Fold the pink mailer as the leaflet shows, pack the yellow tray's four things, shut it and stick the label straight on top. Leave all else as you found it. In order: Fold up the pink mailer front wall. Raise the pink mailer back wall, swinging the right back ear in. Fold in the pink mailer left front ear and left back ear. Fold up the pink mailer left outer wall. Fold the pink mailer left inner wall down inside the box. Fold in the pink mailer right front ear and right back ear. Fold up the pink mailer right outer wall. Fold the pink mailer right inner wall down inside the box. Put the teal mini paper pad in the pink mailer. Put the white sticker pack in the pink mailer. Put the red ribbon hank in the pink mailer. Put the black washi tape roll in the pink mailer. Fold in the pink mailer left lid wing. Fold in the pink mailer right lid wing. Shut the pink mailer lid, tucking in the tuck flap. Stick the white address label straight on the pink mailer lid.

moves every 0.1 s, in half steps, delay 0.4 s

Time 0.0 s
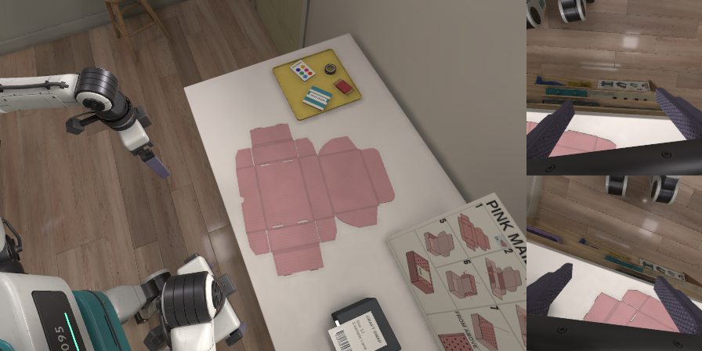C568 R472671248500600500445500584128e479616174 L421673335500600500445500584128e347610330

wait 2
L500500500500502500500
L501498501501506499500
L504496501503508497500
L506494503504512496500
L507494504506516497500
L510492504507518496500
L511492506509522494500e494492494
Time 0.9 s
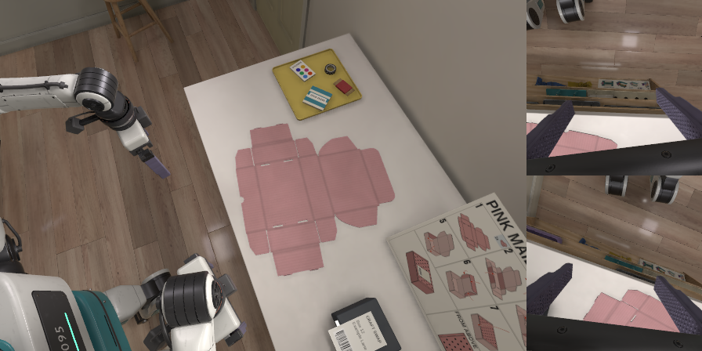C568 R472671248500600500445500584128e479616174 L422672335501600501447500585128e346610330

L513488507510526493500e493490493
L514486506510528493500e494492494
L517486506513532493500e493494496
L518484507516536493500e492494494
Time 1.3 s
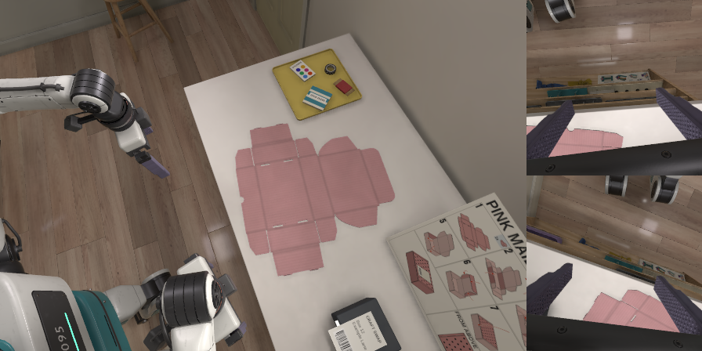C568 R472671248500600500445500584128e479616174 L424671336505600506461497592128e346609329

L518480507517538494500e492494494
L518476507518540493500e490494493
L521474507521544493500e487492493
L524472507523546494500e490492493
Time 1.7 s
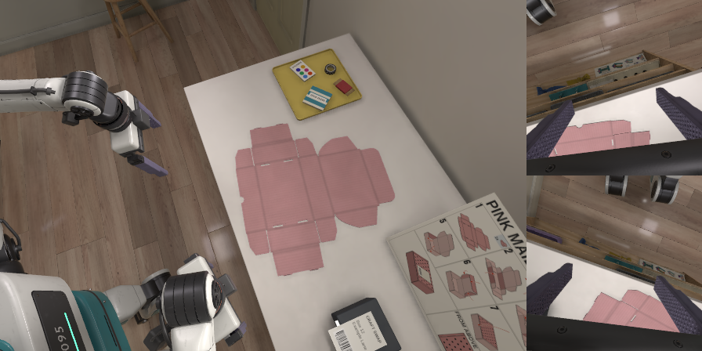C568 R472671248500600500445500584128e479616174 L427668337511599512481490598128e344608328

L527468504527548496500e490492493
L525466503530552496500e487492493
L527462502533554496500e484492490
L527458502535556499500e484492490
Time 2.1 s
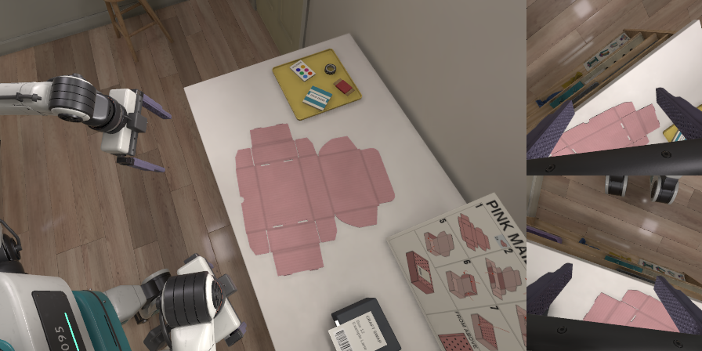C568 R472671248500600500445500584128e479616174 L431663339522595522512475596128e342607327

L530454499540558500500e484492490
L530450496542558500500e484490490
L531448495548560500500e482492490
L534442492554562500500e479494490
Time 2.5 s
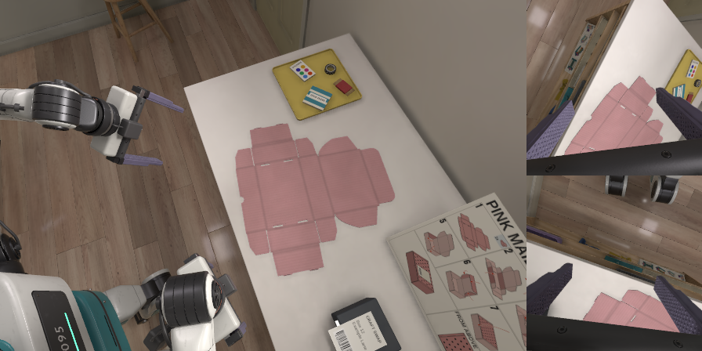C568 R472671248500600500445500584128e479616174 L437655340535588532546454576128e340605325

L540434489562564497500e476496490
L547428488567562490500e469498491
L551436489555552479500e465506496
L547460490530536468500e465516504
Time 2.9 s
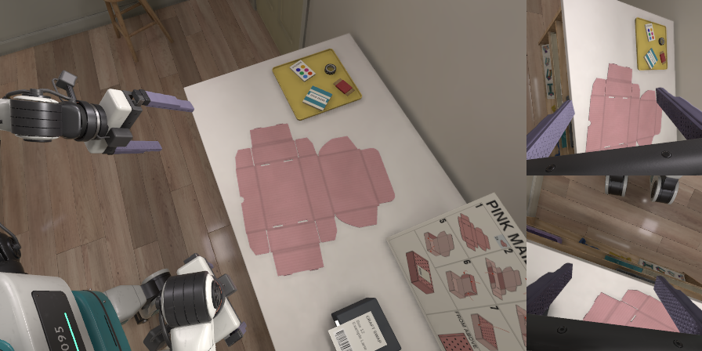C568 R472671248500600500445500584128e479616174 L445642338554573542573435520128e335602322

L540488492497524460500e469522511
L531512489471516459500e470526515
L520530483454514462500e473532518
L511540475441514466500e476534518
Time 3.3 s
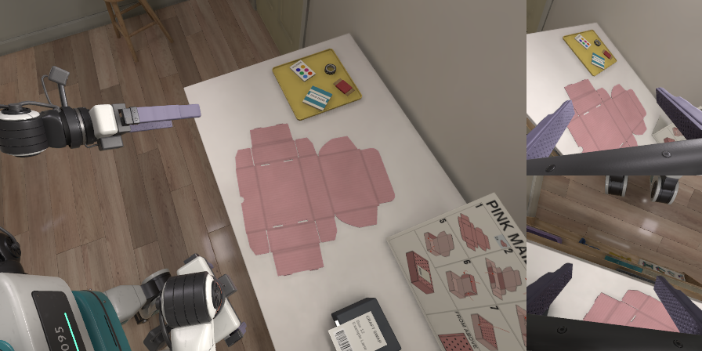C568 R472671248500600500445500584128e479617174 L456629336579546541560427466128e328604321

L502544467435516471500e477534517
L492544460432518477500e476536515
L480538452429524480500e472538514
L466524446434530481500e465542510
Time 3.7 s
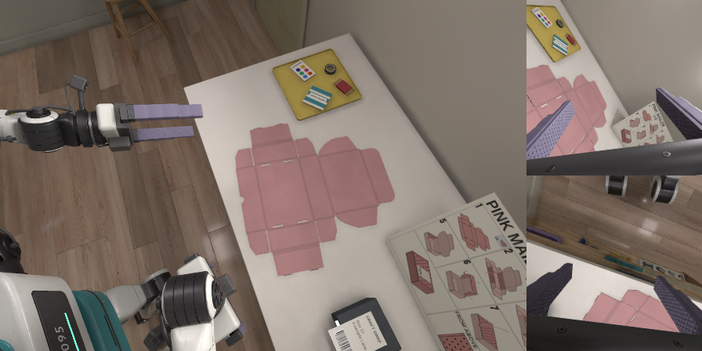C568 R472671248500600500445500584128e479616174 L461634332594530519532406488128e323610325

L451502450448534479500e459550507
L439480459472538474500e453556504
L438456480502532467500e455560503
L443452494524524465500e463562503
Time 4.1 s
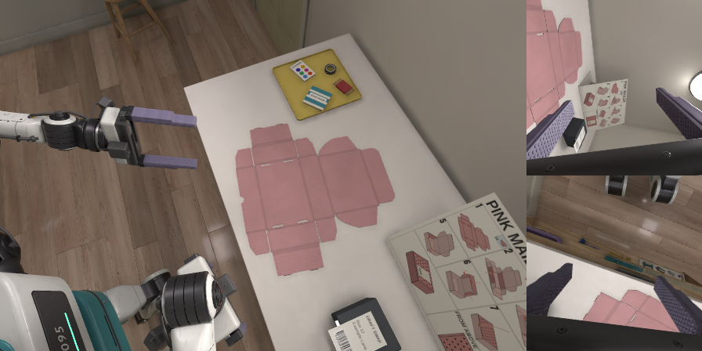C568 R472671248500600500445500584128e479616174 L457641324598518494519406528128e318617327

L451456498537520463500e475562506
L455464497541518465500e486562508
L459476490543516466500e493560510
L465490481541518468500e501558513
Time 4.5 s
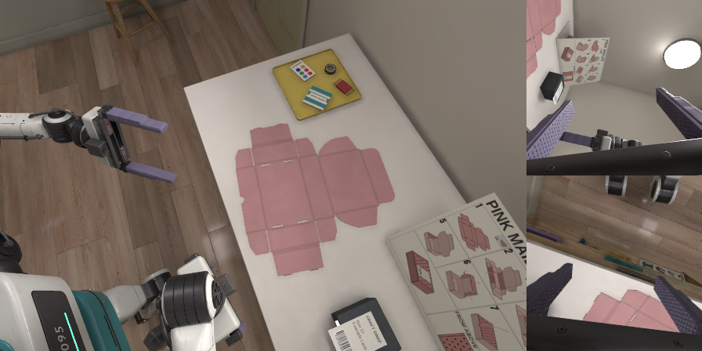C568 R472671248500600500445500584128e479616174 L444636317595495468508407537128e308630329

L472502474541520471500e511556517
L476512470541520473500e518550518
L480520466543522475500e527546519
L486530463543524478500e532544521
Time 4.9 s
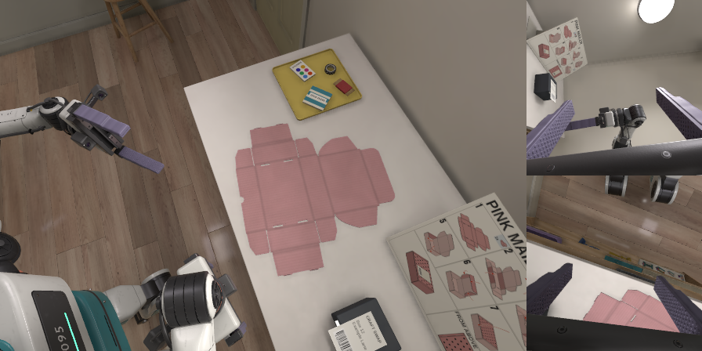C568 R472671248500600500445500584128e479616174 L434630314585484449483402503128e304646331

Re501496499 L490536462543524480500e538534521
L493542462543524483500e541524521
L496544462544524485500e547518521
L499548465545526486500e549508521
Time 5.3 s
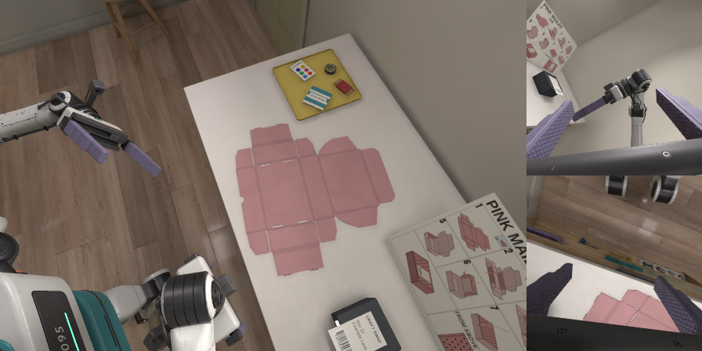C568 R472671248500600500445500584128e479616174 L430633308574487434465409479128e307654334

L500550469545526489500e547500519
L502552476545524492500e551494517
L503552483544524493500e549488516
L501550490545524495500e547484513
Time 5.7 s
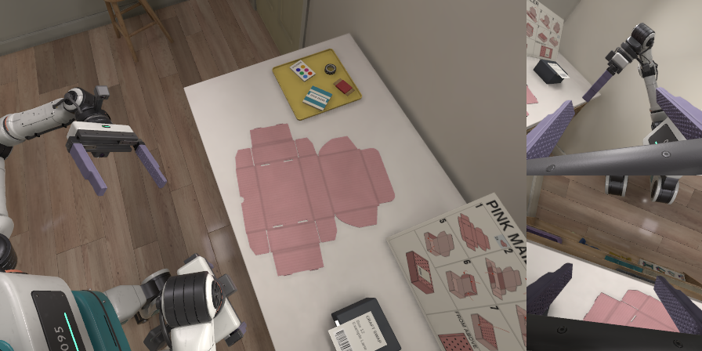C568 R472671248500600500445500584128e479616174 L429644299557506418446427458128e319660340

L501548496544522496500e545482512
Re500500500 L501546501544520499500e542476509
L501544510542520500500e542472506
L501538518542520500500e537468503
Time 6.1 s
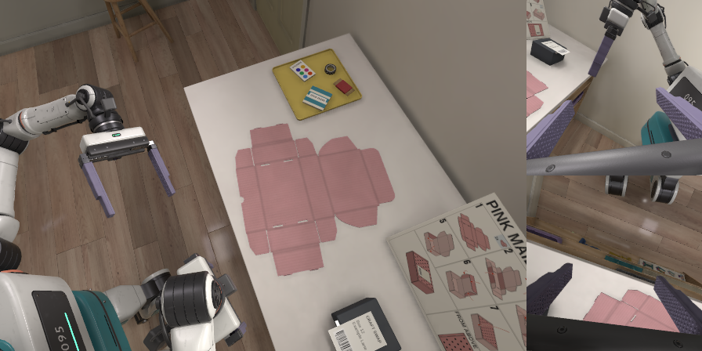C568 R472671248500600500445500584128e479616174 L429656295542532415433448447128e330658343

L500534523541518502500e533468502
L500528525538514502500e531470500
L501522530537514503500e525462497
L498518533535512504500e524464496
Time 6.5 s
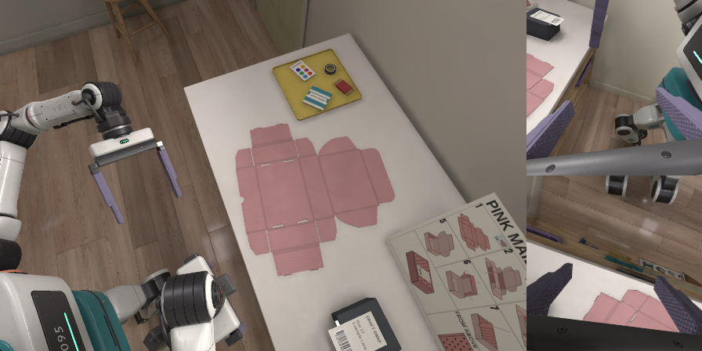C568 R472671248500600500445500584128e479616174 L429665297529558424424466445128e339652344

L497512534533510504500e524470496
L497508534531510506500e520468494
L497506534528508506500e516466493
L497502534525506506500e513472493
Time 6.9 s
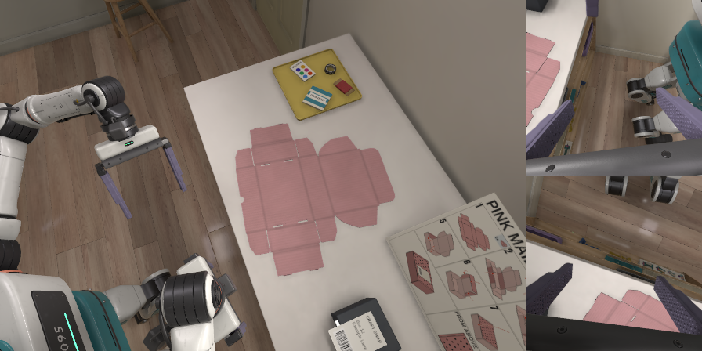C568 R472671248500600500445500584128e479616174 L429670302521576439419479446128e344647344

L496498530524504504500e511478494
L496496527521504504500e509478494
L496496524517504503500e509480494
L498496521514502503500e506484494
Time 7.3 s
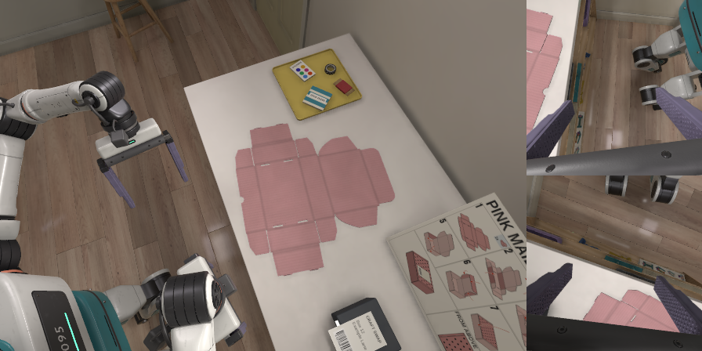C568 R472671248500600500445500584128e479616174 L429672310514589456416488447128e348639343

L497496517511502503500e507488496
L499496513508502503500e504488496
L500498508507500501500
L499500504
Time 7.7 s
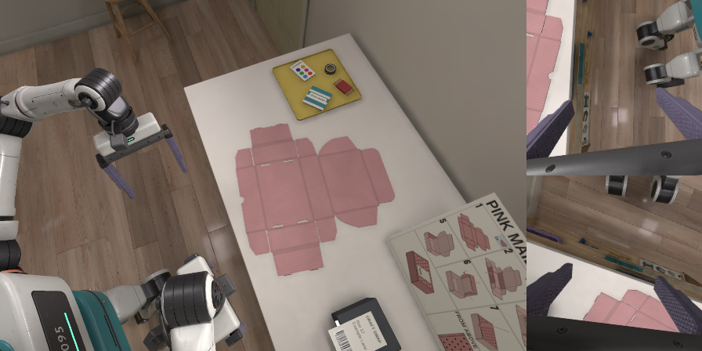C568 R472671248500600500445500584128e479616174 L428671316511595469415493448128e351635342

hold
hold
hold
B500500502
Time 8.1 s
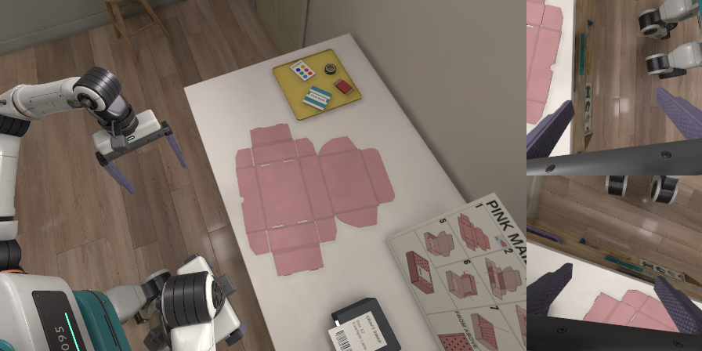C568 R472671248500600500445500584128e479616174 L427670318509597475414495449128e352632341

B500500509
B500500519
B500500531
R499500501 L499500501 B500500542
B500500552
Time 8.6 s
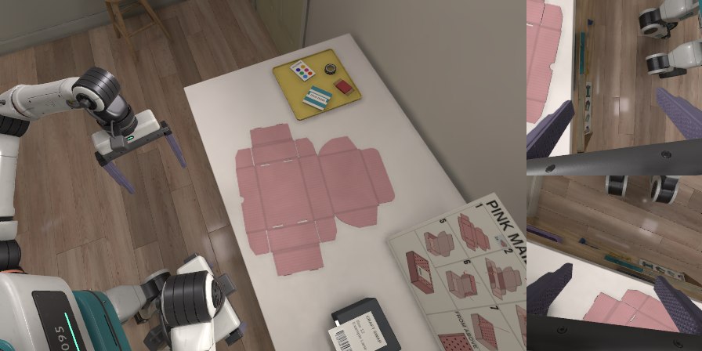C568 R472671249500600500445500583128e479616175 L427670318509597475415495448128e351632341

B500500560
R498500501 B500500567
L497500499 B500500572
B500500575
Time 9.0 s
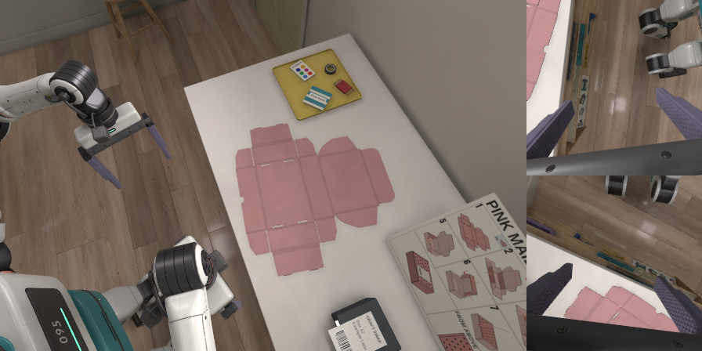C568 R468671259500600500436500577128e482616185 L415670324512597477421495439128e340632338

B500500576
B500500576
B500500574
B500500569
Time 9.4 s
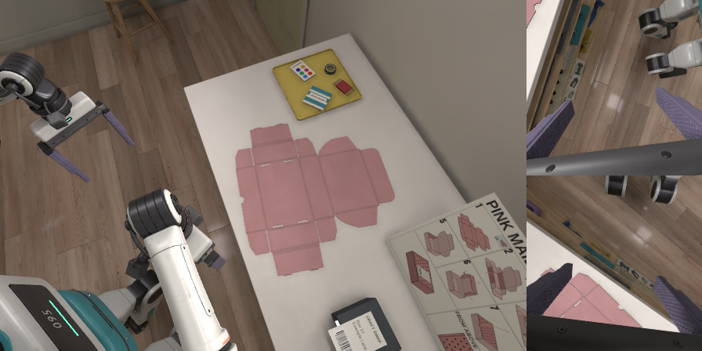C568 R455671279500600500421500562128e484616208 L389670331516596479435495424128e314632330

B500500564
B500500557
B500500548
L502500502 B500500538
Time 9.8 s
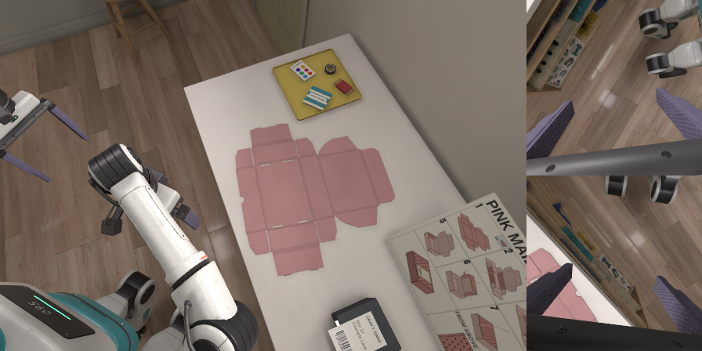C568 R436671297500600500409500542128e481616235 L361670332521596484454495411128e287632314

R502500500 B500500528
L502500500 B500500516
R502500500 L502500500 B501500506
B507500500
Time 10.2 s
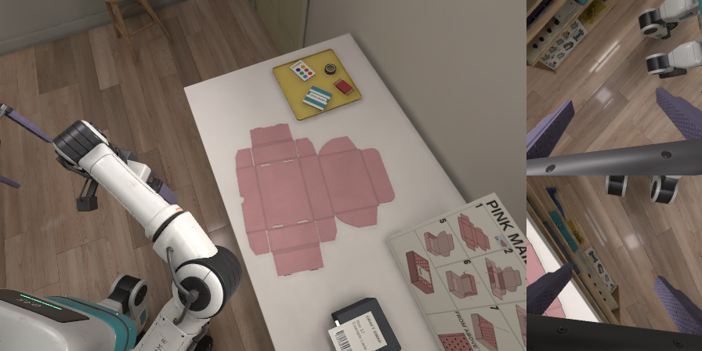C568 R420671307500600500403500525128e474616257 L339670329523596488471495404128e268632295

B517500499
B528500500
B538500500
B547500500
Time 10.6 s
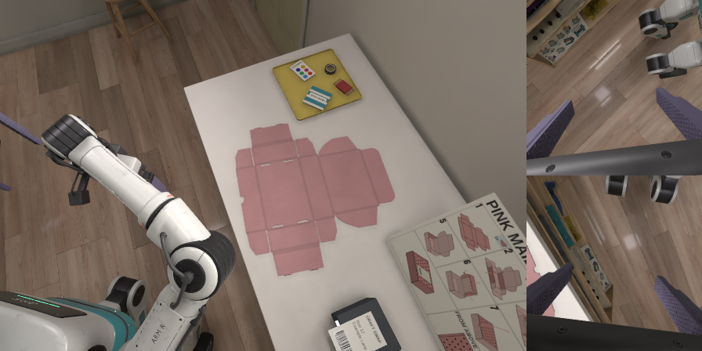C568 R417671310500600500403500522128e473616261 L336670329524596489474495404128e266632293

B554500500
B560500501
B563500500
B565500500
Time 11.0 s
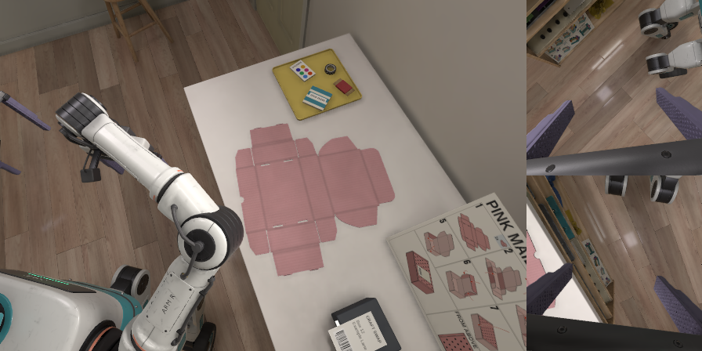C568 R420671322500600500403500523128e475616271 L340670342524597489474495404128e268632303

B565500500
B564500500
B560500500
B555500500
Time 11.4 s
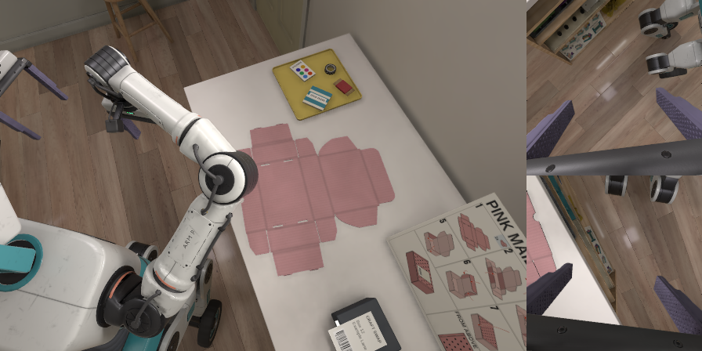C568 R427671352500600500403500523128e483616303 L346670372523597488474495404128e276632335

B548500500
B540500500
B531500501
B521500501
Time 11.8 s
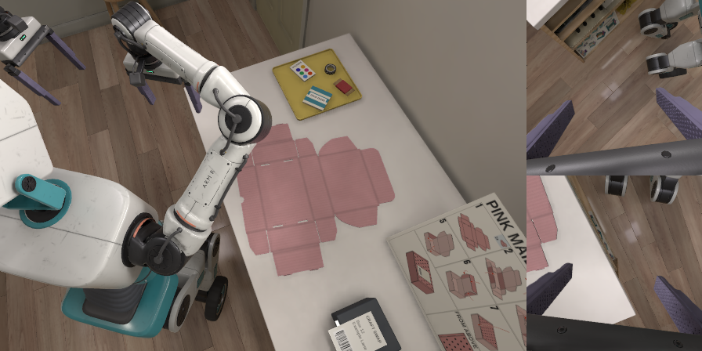C568 R433671376500600500403500523128e488616324 L352671395523597488474495404128e281632356

L500498498 B511500500
B503500497
B499500491
B499500483
